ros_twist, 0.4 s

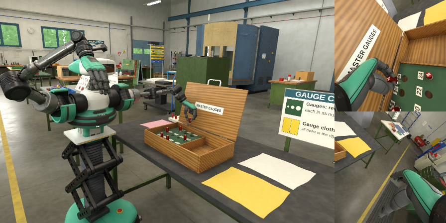R 470 -210 441, 0 0 -100, 100 0 0, 96, tips 15 -12 123, 21 106 124, 4 106 125, -13 107 122, -28 104 102. L 461 463 173, -1 0 -100, -83 -55 1, 9, tips 15 -33 124, 23 -56 125, 6 -58 125, -10 -43 56, -22 -42 51. Base. Camera 1242 -667 573, -64 73 -25, 75 66 3

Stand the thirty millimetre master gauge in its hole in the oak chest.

right_twist: {linear: {x: 0.000, y: 0.000, z: 0.000}, angular: {x: 0.00, y: 0.00, z: 0.00}}
right_gripper: {position: 0.096}
right_thumb: {thumb_x: 0.000, thumb_y: 0.000, thumb_z: 0.000}
right_index: {index_x: 0.000, index_y: 0.000, index_z: 0.000}
right_middle: {middle_x: 0.000, middle_y: 0.000, middle_z: 0.000}
right_ring: {ring_x: 0.000, ring_y: 0.000, ring_z: 0.000}
right_little: {little_x: 0.000, little_y: 0.000, little_z: 0.000}
left_twist: {linear: {x: 0.044, y: 0.002, z: -0.111}, angular: {x: -0.01, y: 0.01, z: 0.04}}
left_gripper: {position: 0.000}
left_thumb: {thumb_x: 0.000, thumb_y: 0.000, thumb_z: 0.000}
left_index: {index_x: 0.000, index_y: 0.000, index_z: 0.000}
left_middle: {middle_x: 0.000, middle_y: 0.000, middle_z: 0.000}
left_ring: {ring_x: 0.000, ring_y: 0.000, ring_z: 0.000}
left_little: {little_x: 0.000, little_y: 0.000, little_z: 0.000}
cmd_vel: {linear: {x: 0.000, y: 0.000}, angular: {z: 0.000}}
